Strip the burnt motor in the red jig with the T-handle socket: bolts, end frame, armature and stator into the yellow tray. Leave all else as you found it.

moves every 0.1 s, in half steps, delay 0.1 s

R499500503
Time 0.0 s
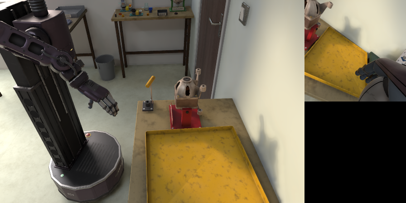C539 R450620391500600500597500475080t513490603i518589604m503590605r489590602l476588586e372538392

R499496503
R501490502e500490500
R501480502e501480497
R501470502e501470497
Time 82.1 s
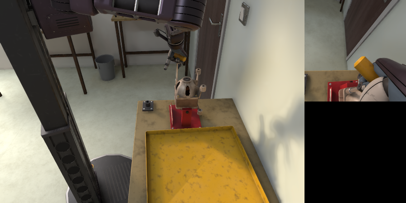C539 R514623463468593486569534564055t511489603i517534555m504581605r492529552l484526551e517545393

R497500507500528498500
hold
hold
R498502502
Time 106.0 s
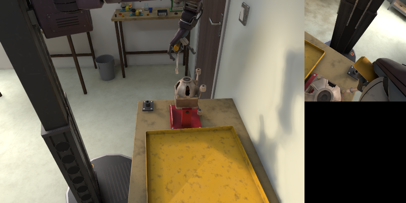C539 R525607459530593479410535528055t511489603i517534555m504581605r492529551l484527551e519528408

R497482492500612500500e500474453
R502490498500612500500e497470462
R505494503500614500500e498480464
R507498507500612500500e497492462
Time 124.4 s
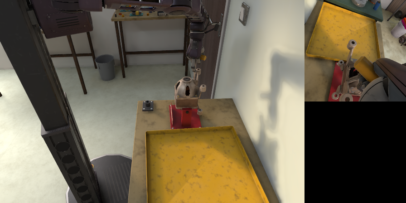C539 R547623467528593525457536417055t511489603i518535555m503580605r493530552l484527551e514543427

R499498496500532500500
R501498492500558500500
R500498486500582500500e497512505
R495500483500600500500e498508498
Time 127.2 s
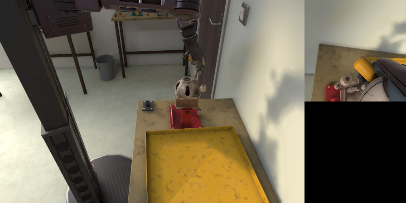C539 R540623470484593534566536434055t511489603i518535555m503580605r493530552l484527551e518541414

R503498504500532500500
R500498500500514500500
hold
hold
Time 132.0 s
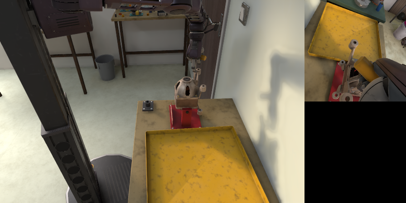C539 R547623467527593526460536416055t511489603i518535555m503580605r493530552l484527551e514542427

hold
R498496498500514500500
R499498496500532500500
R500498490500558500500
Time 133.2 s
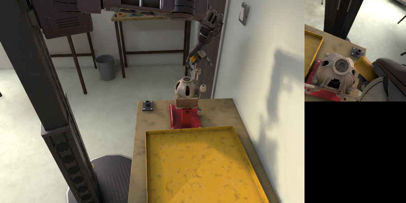C539 R544623458524592470420537548055t511489603i518535555m503580605r493530552l484527551e517544417

R475498498500616500500e509480436
R476498502500616500500e509474444
R477498508502616500500e509468456
R480498512502612500500e505458469
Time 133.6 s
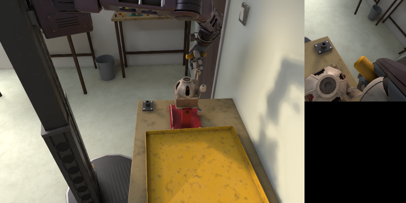C539 R538623458493592462484537592055t511489603i518535555m503580605r493530552l484527551e519539405

R480498516500610500500e503450491
R485498517500604500500e503444516
R489498518502596500500e499440539
R493498517502588500500e496450545
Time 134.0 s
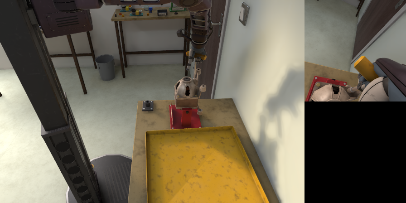C539 R535623461469592477552536577055t511489603i518535555m503580605r493530552l484527551e519527408

R497496517502584500500e496470533
R497498517500582500500e499500508
R499498516500586500500e503526481
R503500518500600500500
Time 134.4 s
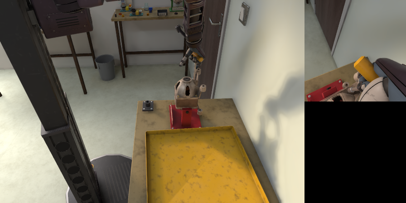C539 R534623465462592499587536534055t511489603i518535555m503580605r493530552l484527551e519526411

R509500519502610500500
R514496520502616498500
R513496516500614498500
R512498510500606500500e495574497
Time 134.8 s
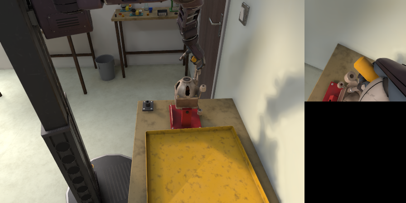C539 R538623469474592528584536459055t511489603i518535555m503580605r493530552l484527551e518531415

R513500504500588500500e495566497
R511500494500564498500e496524513
R502498502500538498500e497500521
hold
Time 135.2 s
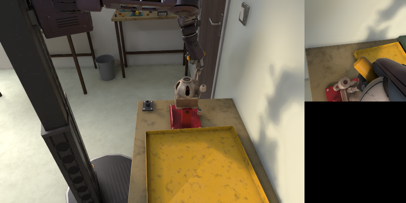C539 R541623470491592537554536424055t511489603i518535555m503580605r493530552l484527551e517539416

hold
R498500500500500500500
hold
hold
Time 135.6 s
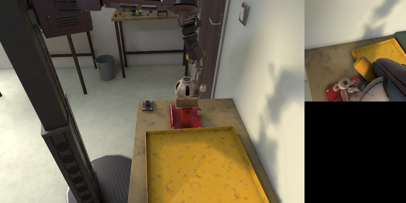C539 R541623470491592537553536423055t511489603i518535555m503580605r493530552l484527551e517539416

R496498503
hold
R496500503
R498502500
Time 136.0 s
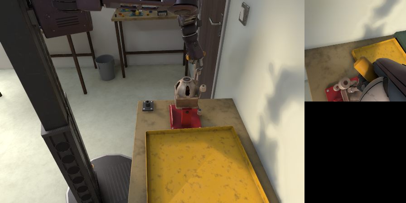C539 R541623471491592537553536423055t511489603i518535555m503580605r493530552l484527551e517540416

R498506500
R498506500
hold
hold
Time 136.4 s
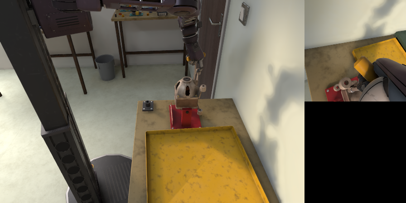C539 R541624470491592537553536423055t511489603i518535555m503580605r493530552l484527551e517541417

hold
R494498501500486500500
R490498502500468500500
R487498498500442500500
R483498497500416500500e507486470
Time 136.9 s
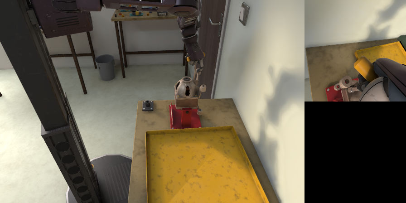C539 R540624470485592535565536433055t511489603i518535555m503580605r493530552l484527551e518540414

R481500493500398500500e506480466
R480498489500388500500e505484461
R481498485500384500500e503500447
R485498482500384500500e502504455
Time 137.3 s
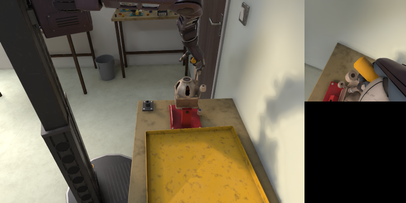C539 R536624468465592515593536496055t511489603i518535555m503580605r493530552l484527551e519537405

R491498481500388500500e501498473
R495496483500392500500e499494480
R499498484500396500500
R502498486500396498500e495532483
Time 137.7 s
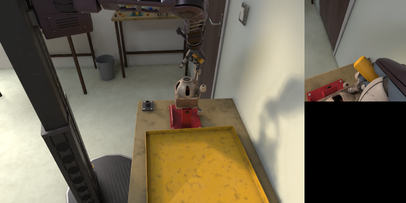C539 R534624463465592485567537565055t511489603i518535555m503580605r493530552l484527551e519537400

R506500485500394498500
R509498482500392500500
R512498488500388500500
R515498491500384500500
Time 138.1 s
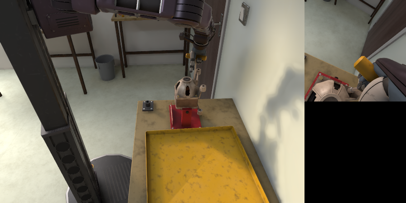C539 R537624458486592464502536593055t511489603i518535555m503580605r493530552l484527551e517545401

R516498497500382500500e496516558
R518498501500382500500e493506566
R519498505500382498500e492504570
R515498507500382498500e490498569
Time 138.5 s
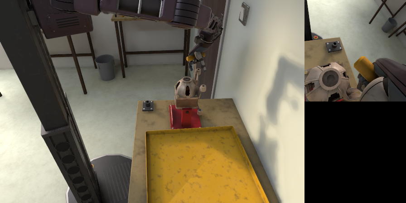C539 R543624458517592466431536562055t511489603i518535555m503580605r493530552l484527551e516548415

R514498512500382498500e489496567
R513496516500382498500e489494557
R509496519500382498500e493492542
R506498521500382498500e495490527
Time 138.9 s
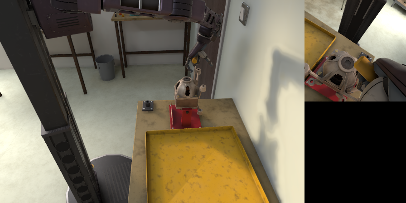C539 R547624461537592491408536488055t511489603i518535555m503580605r493530552l484527551e514547426

R501498520500386500500e500490514
R497498519500396500500e505486503
R495498517500414500500e504482497
R494498511500440500500
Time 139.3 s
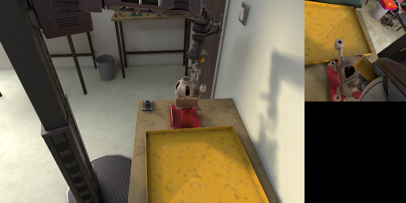C539 R547624466532592521445536425055t511489603i518535555m503580605r493530552l484527551e514544427

R495496507500466500500
R497494505500486500500
R496492503
R496490501
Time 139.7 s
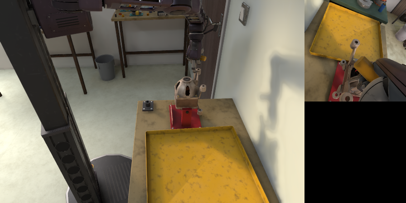C539 R547624467527592527463536414055t511489603i518535555m503580605r493530552l484527551e514542426

R496492501
hold
R498496500
hold
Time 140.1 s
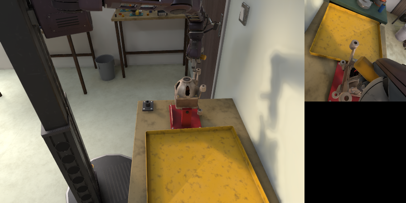C539 R546623467527592527463536415055t511489603i518535555m503580605r493530552l484527551e515542426

hold
R498498498500514498500
R499498494500532498500
R498500490500558500500
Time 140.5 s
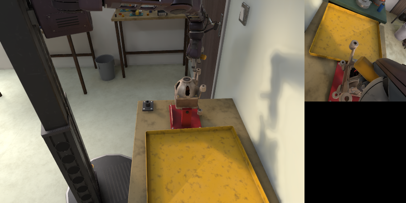C539 R547622467529592525457537417055t511489603i518535555m503580605r493530552l484527551e515542426

R500500486500582500500
R499498484500600500500e496514503
R495498481500610500500e501510494
R489498482500614500500e504506479
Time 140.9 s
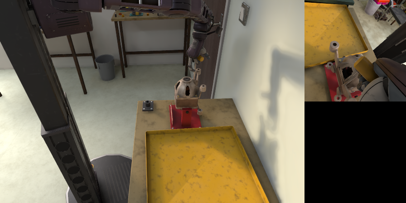C539 R547623463539592503416537459055t511489603i518535555m503580605r493530552l484527551e514545426

R485498482500614500500e508504466
R483498487500614500500e511498458
R480498489500616500500e513490445
R479498494500616500500e511486435
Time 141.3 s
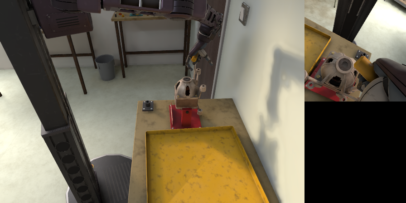C539 R545623458528592473414537536055t511489603i518535555m503580605r493530552l484527551e516545417

R477498498502616500500e511482435
R476498502502614500500e511478443
R475498506500614500500e505470448
R478498512500618500500e506466466
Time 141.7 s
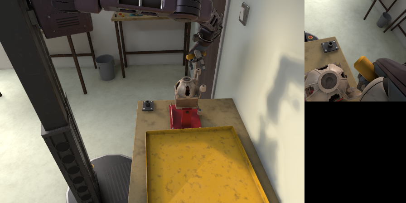C539 R539623457499592461471537588055t511489603i518535555m503580605r493530552l484527551e518540405

R480498516502616500500e506454485
R485498517502602500500e503448504
R489496518502594500500e502448524
R493498517500590500500e500466522
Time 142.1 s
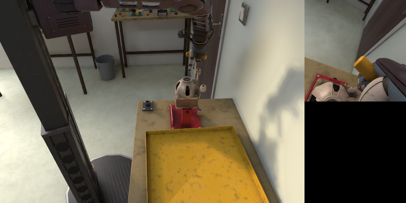C539 R535623461472592474543536583055t511489603i518535555m503580605r493530552l484527551e519530406

R495500517500588502500e500496502
R497498517500590500500
R501498516500598498500
R505498519502610498500
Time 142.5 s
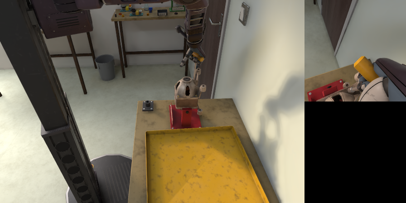C539 R534623465461592497585537539055t511489603i518535555m503580605r493530552l484527551e519529408

R510498521502616500500
R513498518500616500500e497566496
R515498514500610498500e495560507
R515500504500602498500
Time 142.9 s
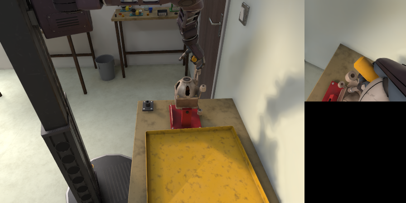C539 R537623470472592526586537463055t511489603i518535555m503580605r493530552l484527551e518538410

R509498507500578498500
R505500505500552500500e496504523
R502498502500528500500
hold
